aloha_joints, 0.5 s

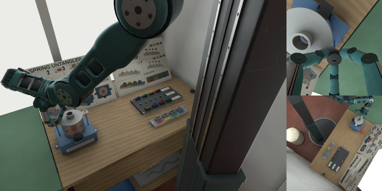R joints 24 37 54 -35 -111 -64, 472 -242 164, 0 0 -100, 84 55 0, 26, tips 0 -21 153, 18 11 152, -19 11 153. Torso joints 824. Base. Camera 107 386 759, -3 -80 -60, -100 4 0
[0.423, 0.646, 0.936, -0.619, -1.936, -1.121, 0.17, 0.000, -0.021, 0.153, 0.018, 0.011, 0.152, -0.019, 0.011, 0.153, 0.824, 0.000, 0.000, 0.000]

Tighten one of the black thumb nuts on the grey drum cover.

[0.398, 0.459, 1.271, -0.694, -1.621, -1.752, 0.22, 0.000, -0.024, 0.153, 0.021, 0.012, 0.152, -0.021, 0.012, 0.153, 0.824, 0.000, 0.000, 0.000]
